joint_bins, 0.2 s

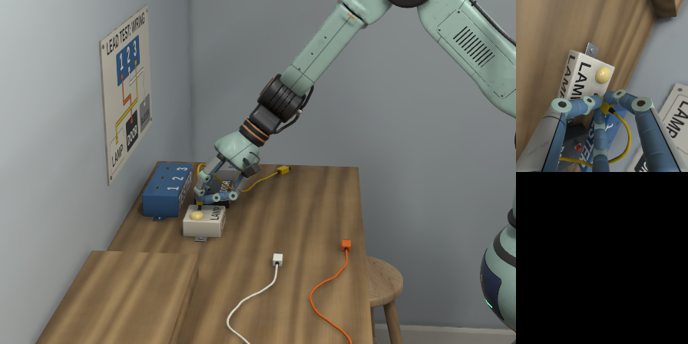R joints 15 30 103 84 21 -85, 610 -81 914, 61 19 -77, 79 -17 58, 10, tips 0 -8 143, 13 4 145, -16 5 145. Torso joints 249. Base. Camera 384 1512 1557, 7 -94 -34, -100 -7 0

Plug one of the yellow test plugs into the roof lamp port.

128 129 128 132 128 123 1 128 128 128 128 128 128 128 128 128 128 128 128 128
